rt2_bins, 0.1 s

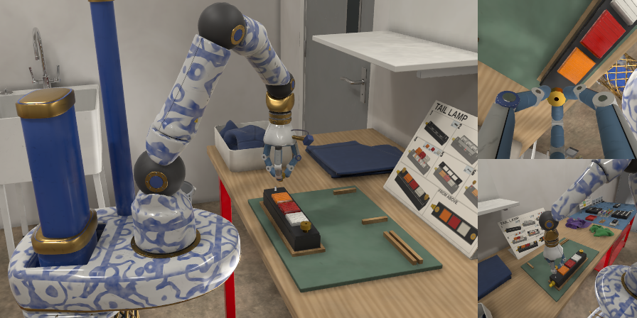R 343 265 116, 0 -1 -100, -94 -34 1, 19, tips 0 -19 146, 15 9 145, -14 8 145. Base. Camera 243 -1056 676, -1 93 -36, 100 0 -3

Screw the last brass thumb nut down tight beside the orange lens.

0 126 130 125 128 128 128 247 128 128 128 128 128 128 128 128 128 128 128 128
